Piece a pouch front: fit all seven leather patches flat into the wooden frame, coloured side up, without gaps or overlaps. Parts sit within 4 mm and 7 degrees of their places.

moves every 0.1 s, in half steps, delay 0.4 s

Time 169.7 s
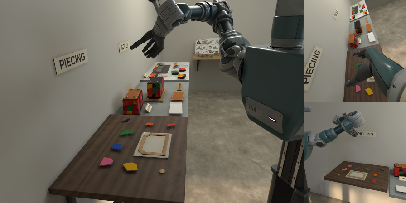C522 R485531475419557517538528588096t515488623i521606624m504606625r487607622l472604602e573499499

hold
hold
hold
hold
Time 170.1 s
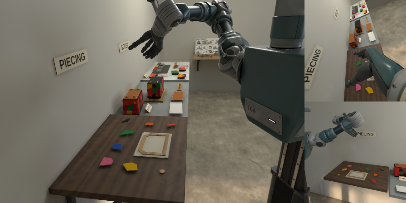C522 R485530476419556517538529588096t515488623i521606624m504606625r487607622l472604602e572499499

hold
hold
Rm500497500
Ri498500500m500480498r500487501l500497502
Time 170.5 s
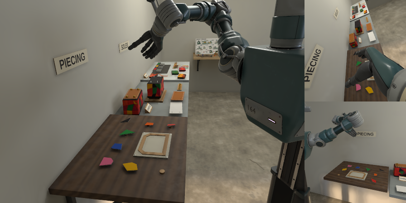C522 R485530475419556517538528588096t515488623i521606624m504606625r487607622l472604602e571499499

Ri496500500m501453483r500460494l502476507
Ri495500500m502444459r502439468l506444494
Rm502459454r503448451l507438465
Ri498500500m502483466r502474452l505460454
Rr501495473l502489463
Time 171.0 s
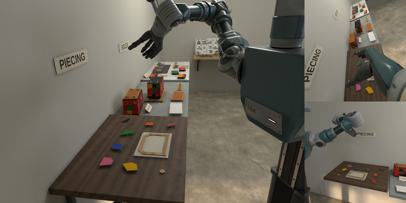C522 R485530475419556517538529588096t515488623i520606624m504594625r487599622l472603603e572499499

Rr500500490l500501487
Rm500500499l501500497
R501500496r500500499l501500498
R500504494496500499500l500501497
